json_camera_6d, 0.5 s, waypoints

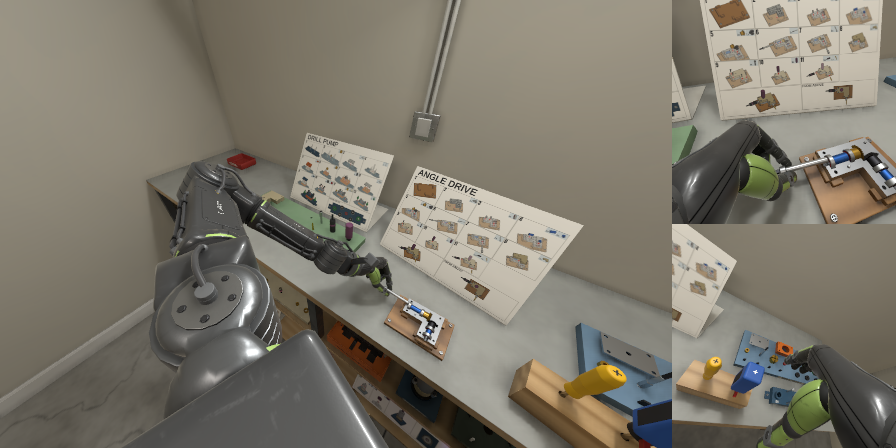R 467 210 183, 0 77 64, 82 -37 44, 96, tips 15 -12 123, 21 106 124, 4 106 125, -13 107 122, -28 104 102. L 147 186 640, 46 84 28, -58 52 -62, 0, tips 16 -37 124, 16 -55 125, 6 -45 63, -10 -43 56, -22 -41 52. Base. Head 55 40. Camera 593, 0 -77 -64
{"right": {"position": [0.467, 0.210, 0.183], "rotation": [-0.571, -0.527, 0.630, 0.821, -0.366, 0.439], "gripper": 0.096, "thumb": [0.015, -0.012, 0.123], "index": [0.021, 0.106, 0.124], "middle": [0.004, 0.106, 0.125], "ring": [-0.013, 0.107, 0.122], "little": [-0.028, 0.104, 0.102]}, "left": {"position": [0.147, 0.186, 0.640], "rotation": [0.669, -0.123, -0.733, -0.585, 0.523, -0.620], "gripper": 0.000, "thumb": [0.016, -0.037, 0.124], "index": [0.016, -0.055, 0.125], "middle": [0.006, -0.045, 0.063], "ring": [-0.010, -0.043, 0.056], "little": [-0.022, -0.041, 0.052]}, "base": [0.000, 0.000, 0.000], "head": [0.963, 0.697]}

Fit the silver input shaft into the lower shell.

{"right": {"position": [0.467, 0.210, 0.183], "rotation": [-0.571, -0.528, 0.629, 0.821, -0.366, 0.438], "gripper": 0.096, "thumb": [0.015, -0.012, 0.123], "index": [0.021, 0.106, 0.124], "middle": [0.004, 0.106, 0.125], "ring": [-0.013, 0.107, 0.122], "little": [-0.028, 0.104, 0.102]}, "left": {"position": [0.145, 0.197, 0.642], "rotation": [0.699, -0.136, -0.702, -0.540, 0.543, -0.643], "gripper": 0.000, "thumb": [0.018, -0.044, 0.122], "index": [0.017, -0.048, 0.123], "middle": [0.006, -0.045, 0.064], "ring": [-0.011, -0.043, 0.057], "little": [-0.021, -0.041, 0.052]}, "base": [0.000, 0.000, 0.000], "head": [0.962, 0.697]}
